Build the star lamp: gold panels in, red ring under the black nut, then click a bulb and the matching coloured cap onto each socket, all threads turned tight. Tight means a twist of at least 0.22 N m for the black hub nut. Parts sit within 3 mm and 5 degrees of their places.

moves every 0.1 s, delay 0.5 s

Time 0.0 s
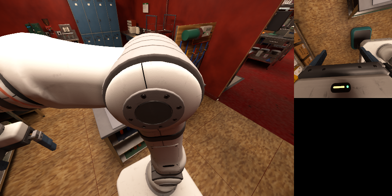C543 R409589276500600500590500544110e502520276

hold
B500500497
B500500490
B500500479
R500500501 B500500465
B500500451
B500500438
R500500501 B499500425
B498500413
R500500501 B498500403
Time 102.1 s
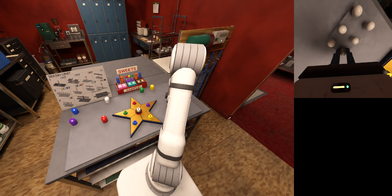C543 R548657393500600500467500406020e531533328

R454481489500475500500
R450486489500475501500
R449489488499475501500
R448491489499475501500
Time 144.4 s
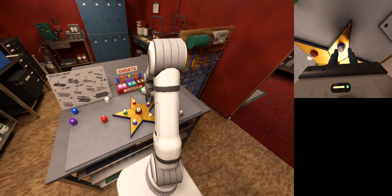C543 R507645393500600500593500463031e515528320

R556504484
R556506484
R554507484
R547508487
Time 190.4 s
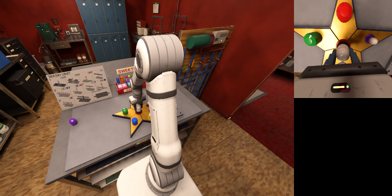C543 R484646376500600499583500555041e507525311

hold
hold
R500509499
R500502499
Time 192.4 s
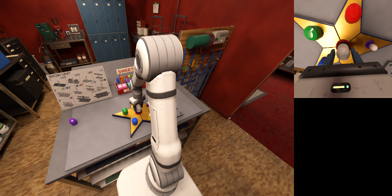C543 R484647376500600500573500568052e507525311

R475469495500492500503
R460478492499489500500
R449488490500487500500
R443497489500486500500
R442500489500486500500
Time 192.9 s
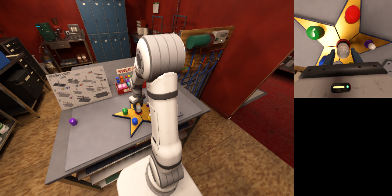C543 R484643376500600500573500568052e508524308

R443502489500486500500
R443503489500486501500
R443505489499486501500
R443506489499486501500
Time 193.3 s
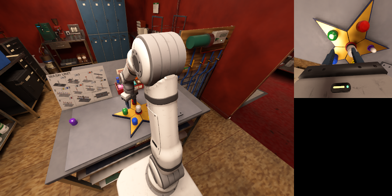C543 R473634374500600500565500576055e505523304

R443507489500486500500
R444507489500486500500
R444508489500487501500
R444509490500487501500
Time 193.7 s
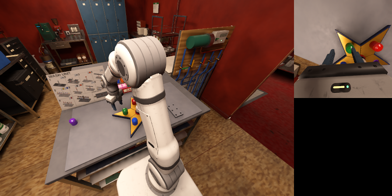C543 R446634369501600500546499589055e495526306

R444509489500486501500
R443509489500486501500
R444510489500486501500
R444512489500486501500
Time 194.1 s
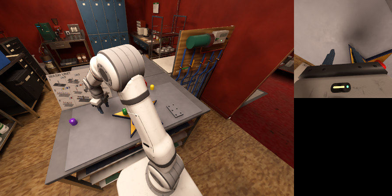C543 R423637364501600500527500596055e482531310

R444513489500486500500
R446513490500487500500
R454513491500488501500
R463512493500490501500
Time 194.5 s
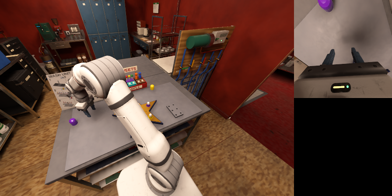C543 R400640360500600500509500600055e468540312

R475510495500493501500
R484508497500496501500
R493505498
R497502499500499500500
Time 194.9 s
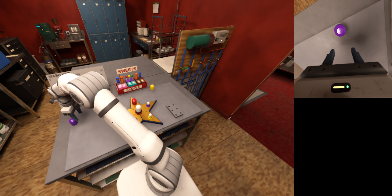C543 R378645356501600500489500599055e453553313

R499501500
hold
hold
hold
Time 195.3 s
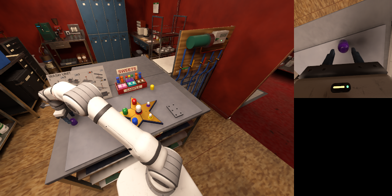C543 R366650354500600500478500598055e445562313

hold
R501508501
R501516502
R501519502
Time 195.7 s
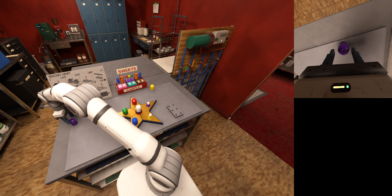C543 R365651353500600500477500597055e444563313

R500516501500500500490
R501511499
R500508499
R500504500
hold
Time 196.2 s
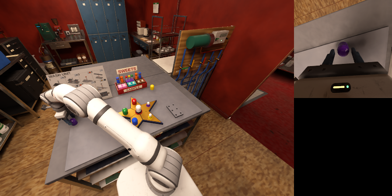C543 R365655354500600500477501597055e443564314

hold
R500500500500500500485
hold
hold
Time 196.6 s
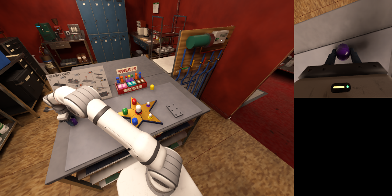C543 R365659354500600500477501597045e442566314

hold
hold
hold
R500492500
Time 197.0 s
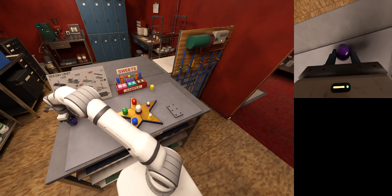C543 R365659354500600500477500597041e442566314

R503483501500501500500
R515473504500504501500
R530469508500507500500
R542470512500508500500
R548475515500508500500
R551481516500508500500
R553483516500509499500
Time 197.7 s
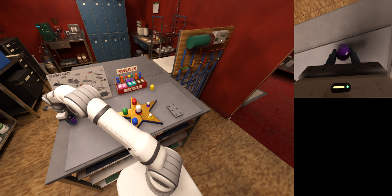C543 R366655354500600500478500598041e443565314

R553485516500509499500
R553486516500508499500
R554488516500508500500
R554490516500508500500
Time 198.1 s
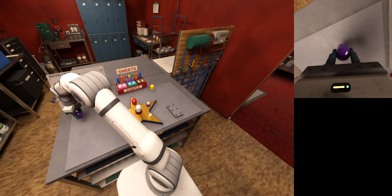C543 R383644359499600500489500599041e455551314

R554491516500509499500
R554491516500509499500
R554492517500509499500
R555493517500508500500
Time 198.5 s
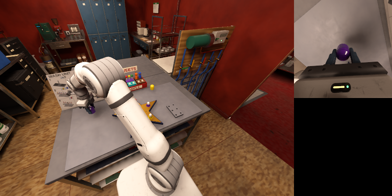C543 R402639365500600500500500600041e469540314

R554494516500508499500
R554494516500508499500
R554495516500509499500
R555496517500509500500
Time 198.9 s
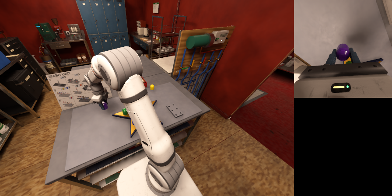C543 R427635372499600500514500599041e482533313

R555497517500509500500
R555498516500508499500
R554499517501508499500
R554501517500508499500
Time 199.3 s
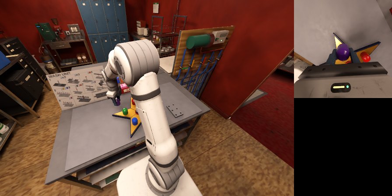C543 R449632379500600500525501597041e494528312

R554503517500509500500
R553505516500509500500
R546507513500507499500
R536509511500506499500
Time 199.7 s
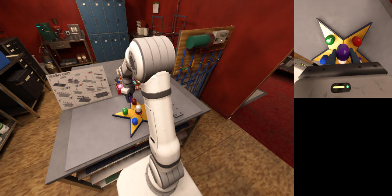C543 R471631386500600499537501593041e503526311

R523511508500504499500
R513510505
R505507501501501500500
R502504500
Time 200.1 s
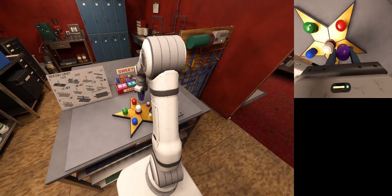C543 R491632392499600499547501588041e510526314

R500501500500501500500
R500500500
hold
hold
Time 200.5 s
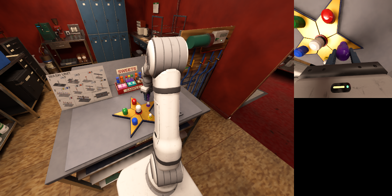C543 R502637395500600499552501585041e513527317

hold
R503510498
R506521496
R506527496
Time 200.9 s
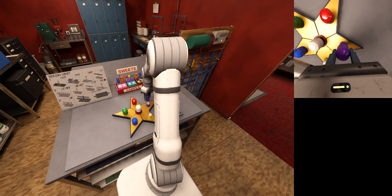C543 R502637395500600500553501585041e513527318

R503525498500501499500
R501521499500508499500
R500515500500515500500
R500510500500520500500
R500507500500521500500
